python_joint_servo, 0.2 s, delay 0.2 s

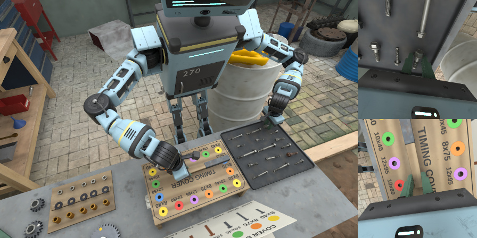R joints 95 51 -83 91 99 -72 126, 526 -239 135, 0 39 -92, 100 0 1, 21. L joints 67 60 -72 117 -120 88 -36, 383 318 19, -1 12 -99, -100 3 2, 23. Torso joints 463. Base. Camera 806 -358 838, -61 20 -77, 34 94 -2
right.servo_j([1.666, 0.890, -1.445, 1.587, 1.732, -1.262, 2.202])
right.gripper.move(0.021)
left.servo_j([1.176, 1.050, -1.258, 2.038, -2.089, 1.538, -0.631])
left.gripper.move(0.023)
torso.move(0.463)
base.move(0.000, 0.000, 0.000)

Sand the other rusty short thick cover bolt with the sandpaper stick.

right.servo_j([1.665, 0.889, -1.445, 1.585, 1.732, -1.262, 2.201])
right.gripper.move(0.000)
left.servo_j([1.235, 1.044, -1.221, 2.039, -2.026, 1.604, -0.648])
